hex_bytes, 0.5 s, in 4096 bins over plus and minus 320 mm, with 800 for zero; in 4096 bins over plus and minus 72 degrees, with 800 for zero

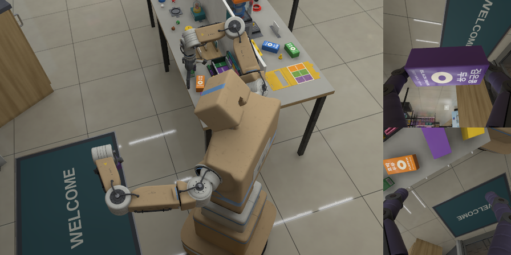R -71 1349 1296, 0 100 -1, -24 -1 -97, 117, tips 0 -67 146, 0 66 147. L -463 1422 807, -20 92 34, -87 0 -49, 98, tips 0 58 147, 0 -57 148. Base. Camera 2342, -4 81 58, 100 5 0

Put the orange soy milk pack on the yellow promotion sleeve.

81B54DA447F67F77251418008008008008008007FF7FE800800800800571800800800800800800800800800
